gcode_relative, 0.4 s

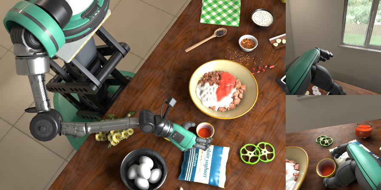R 615 -101 55, 25 67 -70, 94 -33 3, 67, tips 15 6 125, 24 88 126, 6 88 125, -10 40 66, -21 39 59. L 551 215 481, 70 -40 -59, -69 -58 -43, 96, tips 15 12 123, 21 -106 124, 4 -106 125, -13 -107 122, -28 -104 102. Camera 815 -647 1383, -30 38 -88, 84 54 -5

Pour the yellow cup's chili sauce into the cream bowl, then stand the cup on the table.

T1 G91 G1 X6.1 Y15.2 Z-14.7 A-3.4 B1.2 C0.1 S67.8
